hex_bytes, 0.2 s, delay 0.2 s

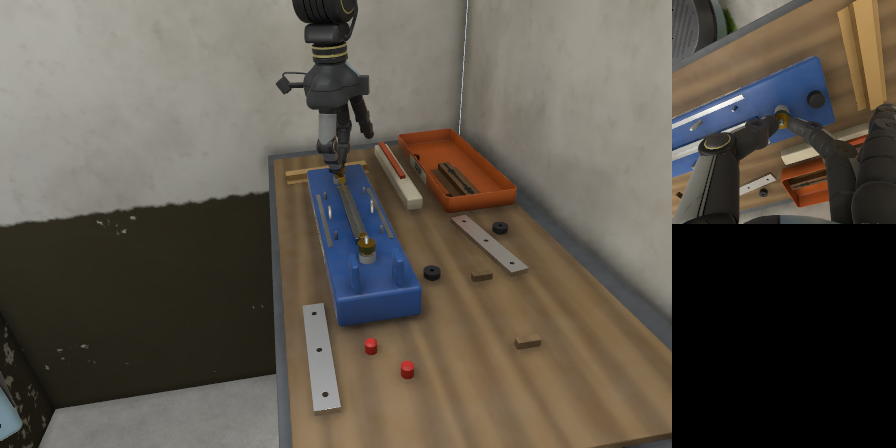R -20 338 827, 1 100 1, 30 -1 95, 10, tips 0 -19 175, 30 117 164, 0 14 177, -30 118 163. Camera 455, -4 50 86, 100 7 0

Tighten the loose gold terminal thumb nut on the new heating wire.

7F380380B7FB7FFCA8FFF800800800800800800800800800800800800
